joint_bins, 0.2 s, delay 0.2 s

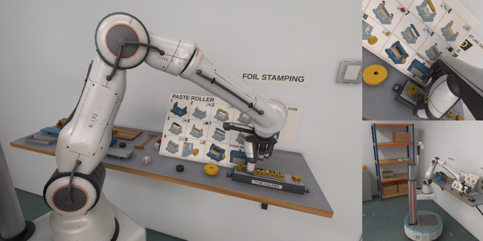R joints 42 16 105 31 57 -103, 565 -273 41, 2 1 -100, 95 32 2, 21, tips 24 37 155, 24 96 157, 8 62 105, -14 57 94, -30 55 85. Torso joints 355. Base. Camera -119 -447 452, 76 56 -33, 60 -80 2

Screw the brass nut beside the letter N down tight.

125 123 134 130 123 130 38 128 128 128 128 128 128 128 128 128 128 128 128 128 128 128 128 128 128 128
